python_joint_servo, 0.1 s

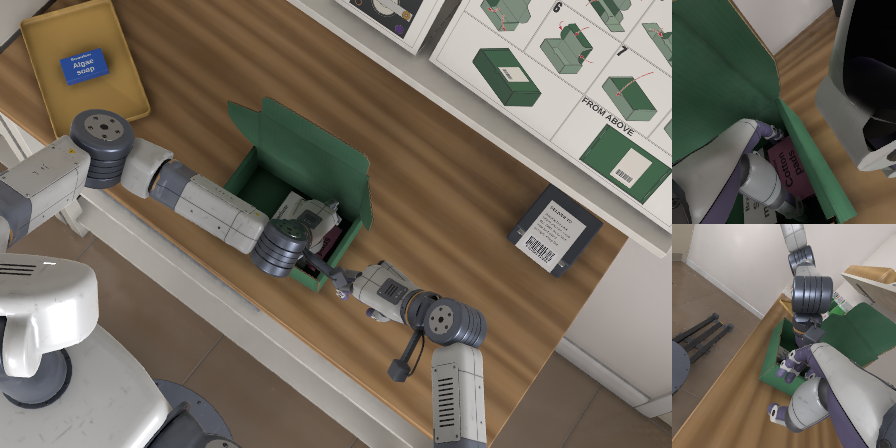R joints 43 65 -55 105 114 -60 -66, 449 -212 974, 0 21 -98, 3 98 21, 36, tips 15 21 124, 24 72 125, 6 72 125, -10 41 66, -21 39 60. L joints 59 7 -89 90 22 -87 90, 517 -77 882, 0 -1 -100, -100 -8 0, 96, tips 15 9 124, 24 -102 126, 7 -103 125, -10 -42 60, -22 -40 54. Torso joints 777. Base. Camera 64 -320 2385, 31 15 -94, 60 -80 7
right.servo_j([0.758, 1.128, -0.964, 1.840, 1.991, -1.052, -1.152])
right.gripper.move(0.036)
right.move_thumb(0.015, 0.021, 0.124)
right.move_index(0.024, 0.072, 0.125)
right.move_middle(0.006, 0.072, 0.125)
right.move_ring(-0.010, 0.041, 0.066)
right.move_little(-0.021, 0.039, 0.060)
left.servo_j([1.027, 0.122, -1.553, 1.579, 0.388, -1.514, 1.577])
left.gripper.move(0.096)
left.move_thumb(0.015, 0.009, 0.124)
left.move_index(0.024, -0.102, 0.126)
left.move_middle(0.007, -0.103, 0.125)
left.move_ring(-0.010, -0.042, 0.060)
left.move_little(-0.022, -0.040, 0.054)
torso.move(0.777)
base.move(0.000, 0.000, 0.000)

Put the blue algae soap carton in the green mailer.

right.move_thumb(0.015, 0.020, 0.125)
right.move_middle(0.006, 0.073, 0.125)
right.move_ring(-0.010, 0.041, 0.065)
left.servo_j([1.034, 0.123, -1.546, 1.593, 0.396, -1.529, 1.574])
left.move_thumb(0.015, 0.009, 0.125)
left.move_index(0.023, -0.103, 0.125)
left.move_ring(-0.010, -0.040, 0.065)
left.move_little(-0.021, -0.039, 0.058)
